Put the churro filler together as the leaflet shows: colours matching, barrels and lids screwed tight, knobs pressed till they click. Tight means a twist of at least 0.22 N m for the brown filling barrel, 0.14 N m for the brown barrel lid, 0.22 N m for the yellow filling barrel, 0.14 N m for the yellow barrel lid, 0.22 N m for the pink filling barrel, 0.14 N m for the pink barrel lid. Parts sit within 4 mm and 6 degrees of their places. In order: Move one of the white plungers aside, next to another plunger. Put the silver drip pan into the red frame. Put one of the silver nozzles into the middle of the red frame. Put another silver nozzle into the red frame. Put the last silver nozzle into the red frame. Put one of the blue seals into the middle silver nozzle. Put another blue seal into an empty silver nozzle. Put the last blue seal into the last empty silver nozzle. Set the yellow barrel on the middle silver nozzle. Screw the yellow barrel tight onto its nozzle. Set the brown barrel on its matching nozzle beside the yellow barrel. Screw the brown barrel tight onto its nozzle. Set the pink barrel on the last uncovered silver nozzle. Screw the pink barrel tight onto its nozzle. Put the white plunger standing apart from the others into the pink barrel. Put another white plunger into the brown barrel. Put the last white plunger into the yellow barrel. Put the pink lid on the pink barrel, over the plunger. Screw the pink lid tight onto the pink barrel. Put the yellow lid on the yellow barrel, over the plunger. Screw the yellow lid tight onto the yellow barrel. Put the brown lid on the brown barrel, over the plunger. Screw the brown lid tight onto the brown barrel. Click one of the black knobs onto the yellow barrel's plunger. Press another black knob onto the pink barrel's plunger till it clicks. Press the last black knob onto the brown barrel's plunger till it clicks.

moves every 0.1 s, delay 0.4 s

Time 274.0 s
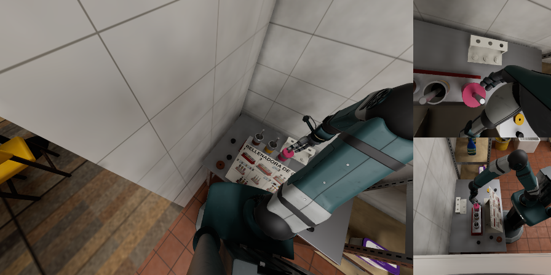C559 R616669330444580477574560530091t515494625i524599626m507600626e583545286

R494500500500442500500
R495500498500442500500
R495500496500443500500
R496499495500443500500
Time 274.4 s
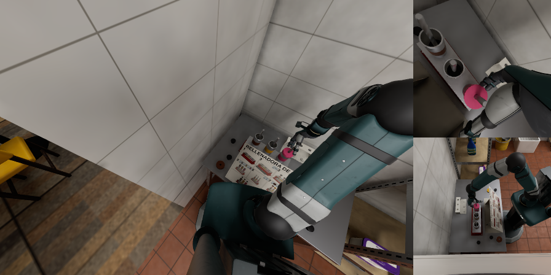C559 R615669330484580442520560577091t515494625i524599626m507600626e581546290

R497500493500443500500
R500500493500443500500
R502500492500443500500
R504500493500443500500
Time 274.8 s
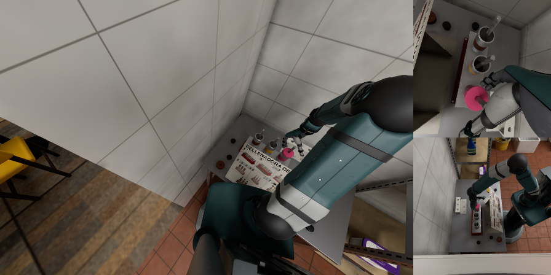C559 R615669329533580449457560567091t515494625i524599626m507600626e578545290

R504501492499443500500
R503502493499442500500
R504505494500447500500
R506508496500456500500
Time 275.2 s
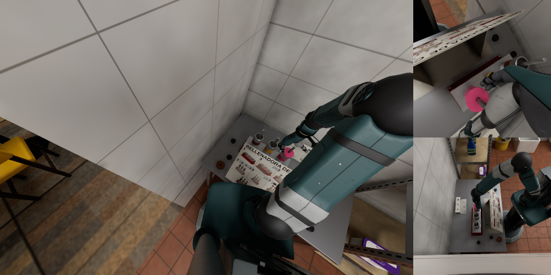C559 R617669328559580489422560515091t515494625i524599626m507600626e575542287

R508509500500471500500
R510509506500486500500
R507506507500504500500
R501503503500522500500
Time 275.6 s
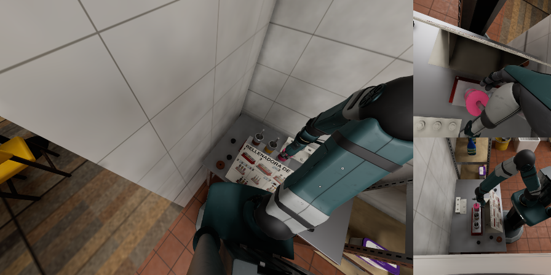C559 R618671327551580532433560457091t515494625i524599626m507600626e576541285

R496501501500538500500m499499500
R494501502500550500500
R493501504500557499500
R494501505501559499500m498498501
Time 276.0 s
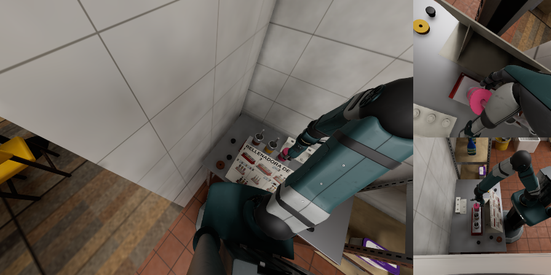C559 R621674328551580531432560458092t515494625i524599626m508601625e578543287

R495501505501559499500m498497501
R497502506500559499500
R500502506500559500500m498496501
R502502505500559500500
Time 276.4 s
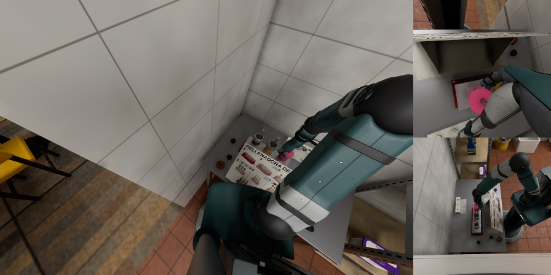C559 R618674327559580494420560507092t515494625i524599626m507602625e578544289

R503501504500559499500m498495501
R503502502500559500500
R503502500500559500500m499493502
R503502499500559500500
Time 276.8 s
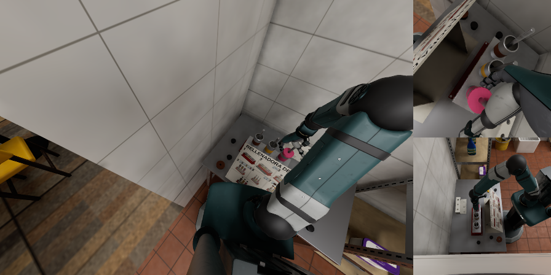C559 R616674328536580452451560563092t515494625i524599626m506602625e580546292

R502502497500559500500
R501502496500559501500m500493501
R500502495499559501500i500499500m501492501
R499502495499559502500
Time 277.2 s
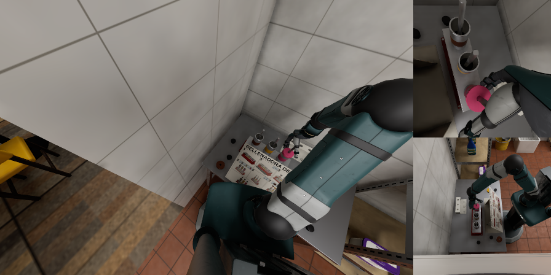C559 R615674329484580442522560577093t515494625i524600625m505602625e583548292

R497502495499559501500
R495501496499559501500
R494501498499559501500i499497501m501492501
R494502500499558502500i499496501
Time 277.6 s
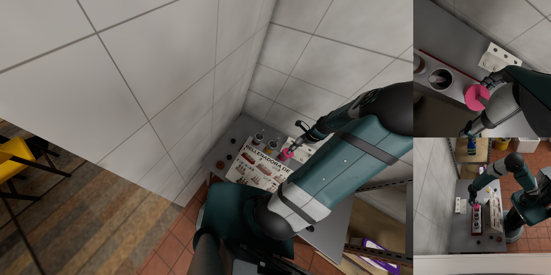C559 R615674330447581474572559536093t515494625i524601625m506601625e584547289

R494502501499558501500
R494502503499559501500i499495501m501491501
R495502503499559501500i499494501m501490501
R496503504499559501500m500489501
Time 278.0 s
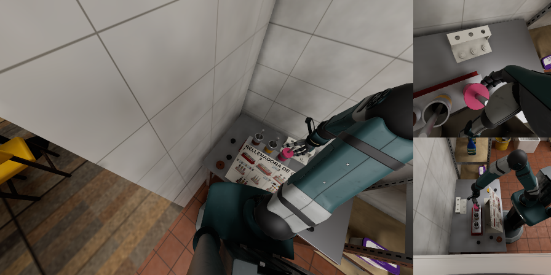C559 R614674331443580516578560480094t515494625i524602625m506602625e583545287

R496503504499558501500i498494501m499488501
R496502504500559500500i497494501m497488501
R497502504500554500500i496494501m497487501
R497502505500546500500i495494501m496486501
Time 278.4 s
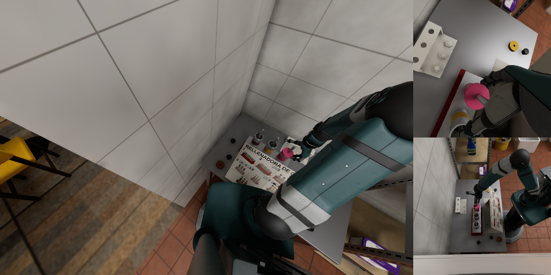C559 R615674333472580554537560430094t515494625i525601625m508603625e580544286

R499502506500532500500m496487501
R500501506500516499500
R500500507501506499500i496495501
Ri496494502
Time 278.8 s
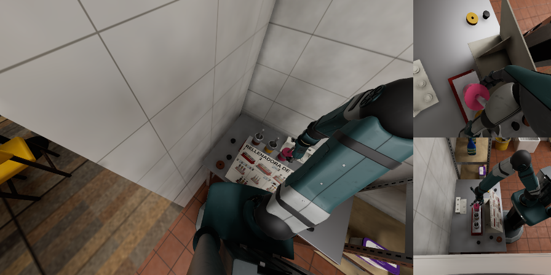C559 R617674333520580556472560425092t515494625i526600625m509601625e578543288

Rm499489501
R500500502t500503500i500497501m500496501
R496498497i500499500m501499500
R495490494t500503500i501500500m501500500
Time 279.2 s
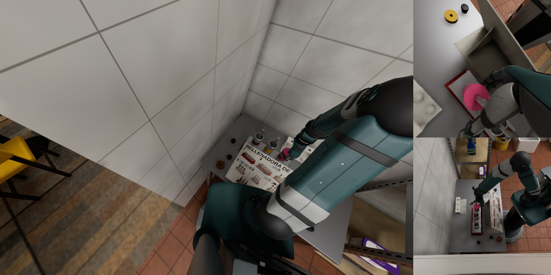C559 R617675333527581552462559429091t515494625i523600625m505599625e578544288

R496478495t500503500i500501500
R498465497
R499456499500501500500t500501500
R504456493499503501500t500502500i500497500m500498500
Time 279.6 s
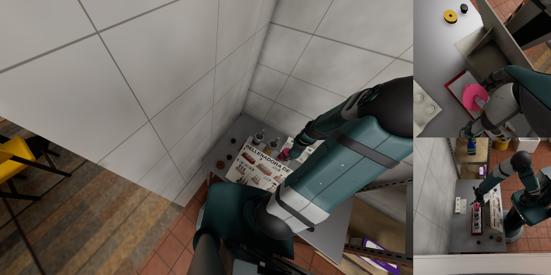C559 R616673331528580553462560429087t515497625i523599626m506598625e576542285

R510461481496506503500i500496500m500496500
R517470468494510506500i500496500m500496500
R522478460492513508500i500496500
R524485456492514509500t500502500i500499500
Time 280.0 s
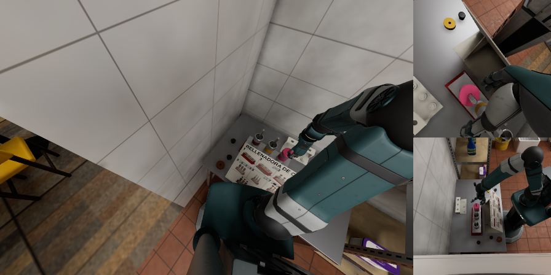C559 R616657329529580552461560430084t515499625i524599626m506598626e569535275

R524490455492515509500t500509501i500496501m500496500
R524494454493517510500t500501500i500499500m500499500
R524497454493517510500t500505500i500496500m500496500
R525499454493517511500t500497499i500502499m500500499
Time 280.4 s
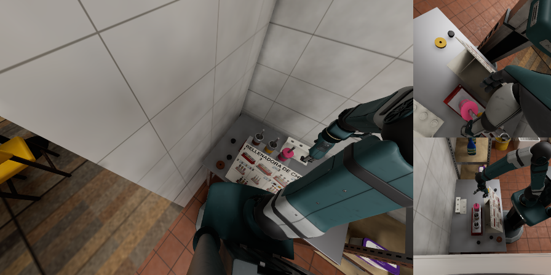C559 R624647313529587539444548433078t515501625i523594626m506594626e568534268

R525500455494517511500t500495499i500501500m500502500
R524501455494517511500
R524504455495517511500
R523511457496516511500
